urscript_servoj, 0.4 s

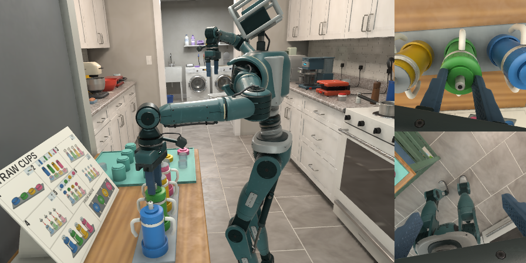R joints 128 46 -92 121 -54 98 -104, 316 -156 371, 0 0 -100, 0 -100 0, 110. L joints 103 114 -103 82 -95 89 157, 190 692 141, 0 0 -100, -14 99 0, 35. Torso joints 472. Base. Camera -205 1281 522, 38 -87 -30, -92 -39 -3
servoj([2.2298, 0.8105, -1.6098, 2.1071, -0.9506, 1.7092, -1.8085]) # right
rq_move(0) # right
servoj([1.8063, 1.9952, -1.7931, 1.4393, -1.6667, 1.5536, 2.7357]) # left
rq_move(174) # left
set_torso([0.472])
set_base([0.000, 0.000, 0.0000])

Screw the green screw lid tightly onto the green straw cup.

servoj([2.2306, 0.8029, -1.6095, 2.1002, -0.9489, 1.7109, -1.8078]) # right
servoj([1.7923, 1.9868, -1.8222, 1.4323, -1.6586, 1.5171, 2.1443]) # left
rq_move(211) # left
set_torso([0.471])
